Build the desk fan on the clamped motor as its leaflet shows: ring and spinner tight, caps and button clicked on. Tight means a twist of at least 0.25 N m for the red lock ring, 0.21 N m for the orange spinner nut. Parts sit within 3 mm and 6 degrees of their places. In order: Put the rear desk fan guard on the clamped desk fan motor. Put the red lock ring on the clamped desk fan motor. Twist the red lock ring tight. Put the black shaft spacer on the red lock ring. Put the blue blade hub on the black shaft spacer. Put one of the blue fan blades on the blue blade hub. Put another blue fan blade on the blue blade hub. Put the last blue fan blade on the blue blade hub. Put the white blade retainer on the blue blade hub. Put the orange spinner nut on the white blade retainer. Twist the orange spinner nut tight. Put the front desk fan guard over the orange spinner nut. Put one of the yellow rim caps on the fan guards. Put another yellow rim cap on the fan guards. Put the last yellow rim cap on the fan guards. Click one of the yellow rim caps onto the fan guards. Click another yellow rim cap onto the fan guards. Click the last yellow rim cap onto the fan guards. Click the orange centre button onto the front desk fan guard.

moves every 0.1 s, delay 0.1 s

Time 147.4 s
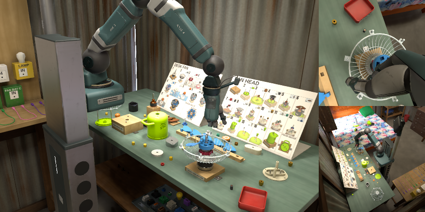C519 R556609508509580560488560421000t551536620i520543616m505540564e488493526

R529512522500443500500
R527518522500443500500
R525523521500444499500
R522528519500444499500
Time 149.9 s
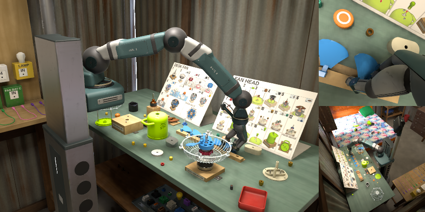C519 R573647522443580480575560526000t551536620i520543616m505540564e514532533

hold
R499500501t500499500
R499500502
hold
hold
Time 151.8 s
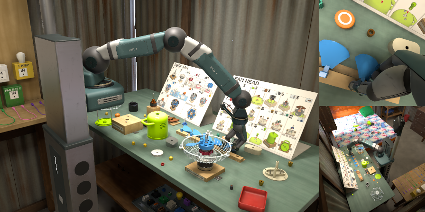C519 R573647523443580480575560526000t542534623i520544617m505540564e514532534

hold
hold
hold
hold
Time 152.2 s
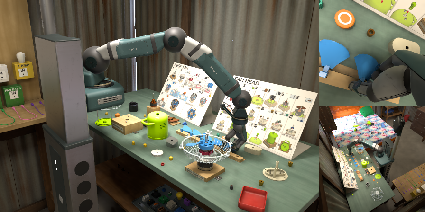C519 R573647522443580480575560526000t542534623i520544617m505540564e514532534

hold
R499498500
R499495500
R500492500
R500489500
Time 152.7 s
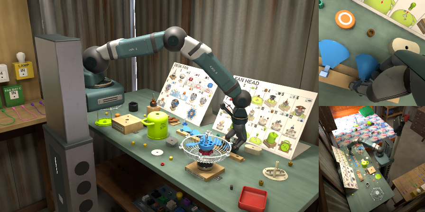C519 R572646522443580480575560526000t542534623i520544617m505540564e514530534

R500487501
R500483500
R500481500
R500485500
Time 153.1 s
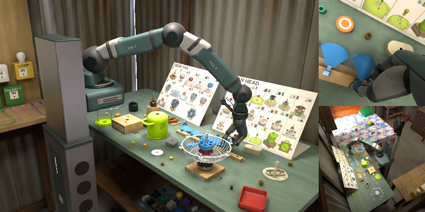C519 R572639523443580480575560526000t542534623i520544617m505540564e512525534

R500491500
hold
R500499500
hold
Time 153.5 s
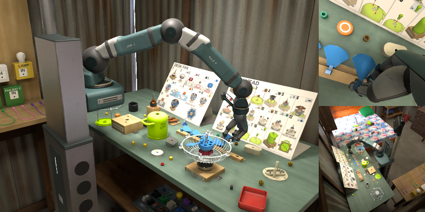C519 R572636523443580480575560526000t542534623i520544617m505540564e512524534

hold
R499495500500496500500
R498487499500489500500
R494472496500477500500
R489460491500466500500
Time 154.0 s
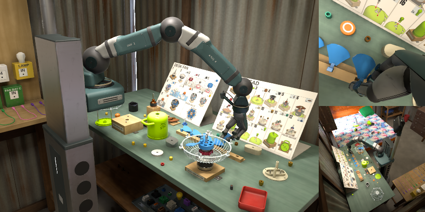C519 R572632522446580473572560535000t542534623i520544617m505540564e510518535

R481453485500458500500
R474452479500455501500
R466460474500455501500
R459471471500457501500
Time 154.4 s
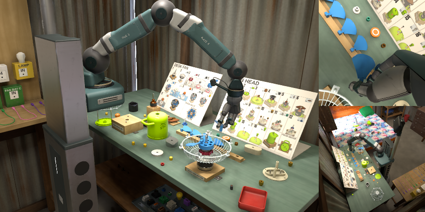C519 R564612513473580447537560571000t541534623i520544617m505540564e498500534

R457487472500462501500
R459501475500467501500
R468510481500474501500
R478513488500481501500
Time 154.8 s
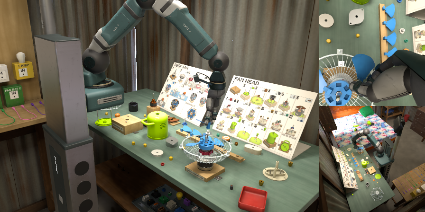C519 R547608502505580440495560580000t541534623i520544617m505540564e487490530

R488511494500489501500
R494506497500495501500
R497503499500498500500
R499501500
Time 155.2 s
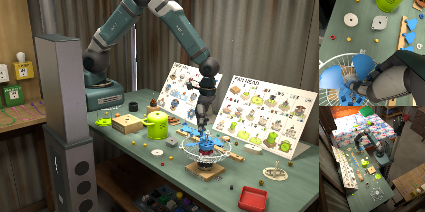C519 R543612499513580441483560578000t541534623i520544617m505540564e486489529

hold
hold
R502503499
R503506497500501500500
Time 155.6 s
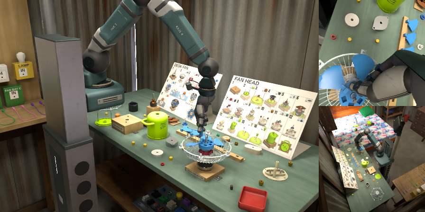C519 R543613499513580441483560578000t541534623i520544617m505540564e487490529

R503508496
R503509496
R502508498
R501505500
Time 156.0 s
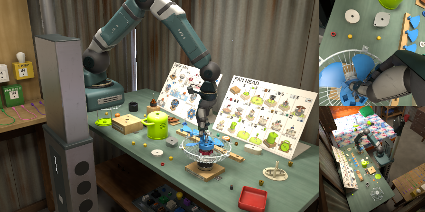C519 R544617498513580441483560578000t541534623i520544617m505540564e489493528

R501502501
hold
R500501500
R500502500
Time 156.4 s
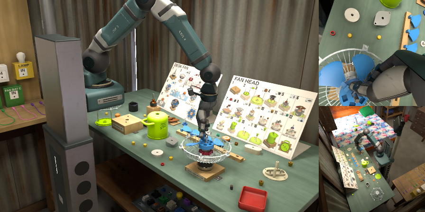C519 R544617498513580441483560578000t541534623i520544617m505540564e490493528

hold
hold
hold
hold
R500500499
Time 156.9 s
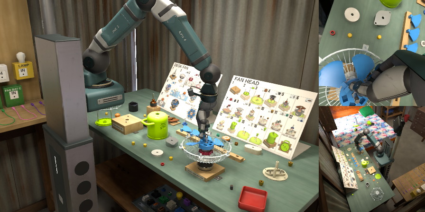C519 R544618498513580441483560578000t541534623i520544617m505540564e490493527

R499500498500501500500
R499501498
R499501498
R499501499
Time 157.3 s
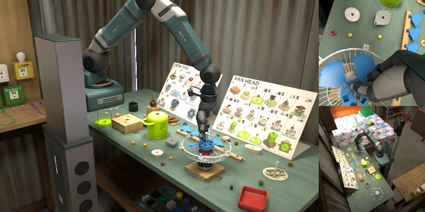C519 R544618497512580441484560578000t541534623i520544617m505540564e490493527

hold
hold
hold
Rt501502500
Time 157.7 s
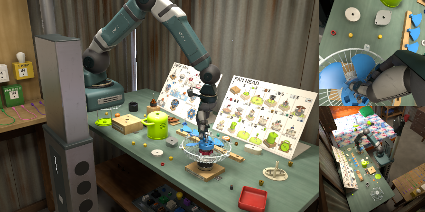C519 R544618497512580441484560578000t541534623i520544617m505540564e490493527

hold
hold
hold
Rt500501500
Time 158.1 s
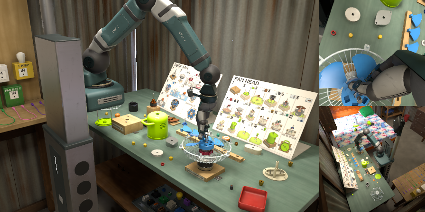C519 R544618497512580441484560578000t543534623i520544617m505540564e490493527

hold
Rt501501500
hold
hold
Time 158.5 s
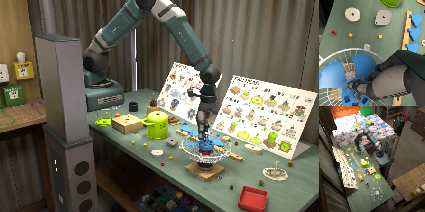C519 R544618497512580441484560578000t544534623i520544617m505540564e490493527

Rt512501497
hold
Rt512501496
Rt505501498
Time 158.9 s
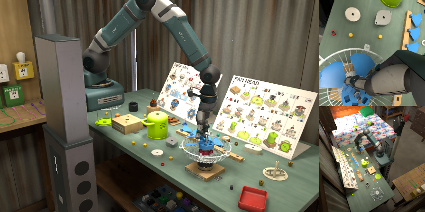C519 R544618497512580441484560578000t556535620i520543616m505540564e490493527

Rt501501499
Rt498500500
hold
hold
R501499500
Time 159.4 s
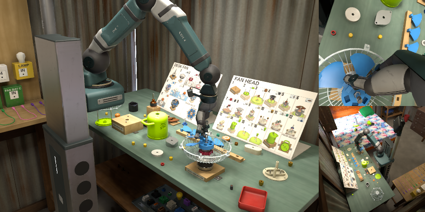C519 R544618497512580441484560578000t556536619i520543616m505540564e490493527

R501495501
R500492500
R495493498500501500500
R492496495500502500500
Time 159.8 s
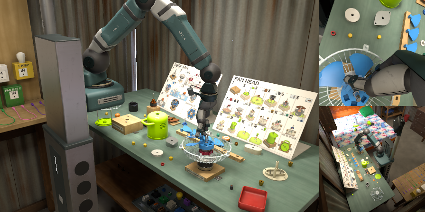C519 R544616497512580441484560578000t556536619i520543616m505540564e488492527

R494501496
R497506498
R499507499
R499505500
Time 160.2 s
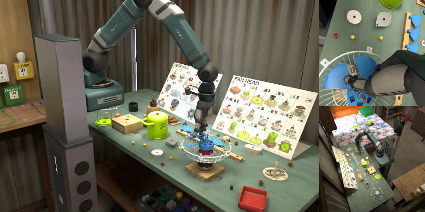C519 R541617496511580441485560578000t556536619i520543616m505540564e488492526

hold
R500501500
hold
R500500500
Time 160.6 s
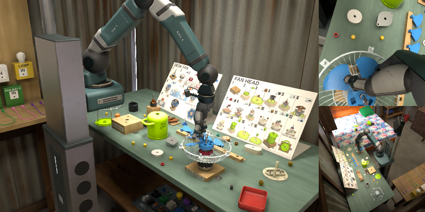C519 R541618496511580441485560578000t556536619i520543616m505540564e489492526

Ri500499500
hold
hold
R500497500
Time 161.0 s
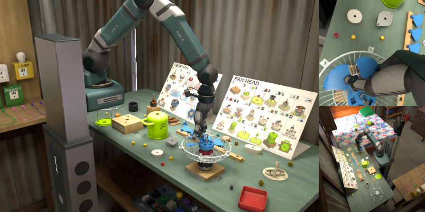C519 R541618496511580441485560578000t556536619i520542616m505540564e488492526

R501494501500501500500
R505489506500505500500
R511485513500510500500
R521489526500519500500
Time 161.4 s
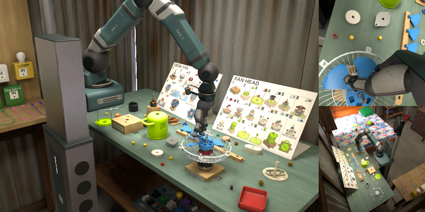C519 R543614498508580440490560579000t556536619i520542616m505540564e488491528

R531496538500528500500
R534506545500535501500
R532514548500538500500
R527522546500541500500
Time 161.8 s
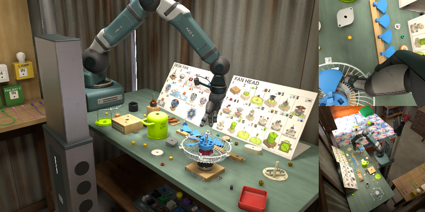C519 R555614514481580443524560576000t556536619i520542616m505540564e497498536

R522530542500542500500
R516537533500540499500
R510539524500538499500
R504534513500531499500
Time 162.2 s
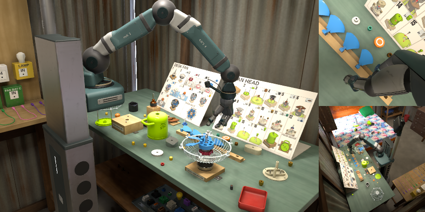C519 R562627532451579464563561548000t556536619i520542616m505540564e507511541

R501527506500523499500
R500518502500514499500
R500509500500507499500
hold
